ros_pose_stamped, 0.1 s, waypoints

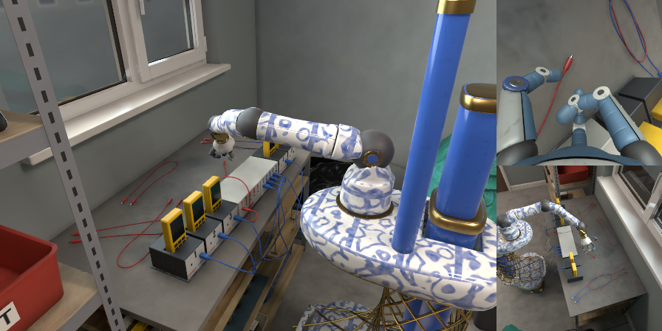R 694 -280 827, 22 -57 -79, -83 -53 15, 34, tips 0 -37 142, -18 -11 96, -15 9 147. Base. Camera -47 895 1501, 42 -78 -47, -89 -46 -4
pose: {position: {x: 0.6943, y: -0.2801, z: 0.8268}, orientation: {x: 0.841, y: -0.436, z: 0.239, w: 0.213}}
gripper: {position: 0.0342}
thumb: {thumb_x: 0.0000, thumb_y: -0.0375, thumb_z: 0.1415}
index: {index_x: -0.0177, index_y: -0.0107, index_z: 0.0956}
middle: {middle_x: -0.0148, middle_y: 0.0086, middle_z: 0.1466}
base: {forward: 0.0000, left: 0.0000, turn_left: 0.000}

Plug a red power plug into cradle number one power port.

pose: {position: {x: 0.6943, y: -0.2801, z: 0.8269}, orientation: {x: 0.842, y: -0.434, z: 0.240, w: 0.210}}
gripper: {position: 0.0268}
thumb: {thumb_x: 0.0000, thumb_y: -0.0379, thumb_z: 0.1415}
index: {index_x: -0.0178, index_y: -0.0108, index_z: 0.0953}
middle: {middle_x: -0.0041, middle_y: 0.0027, middle_z: 0.1446}
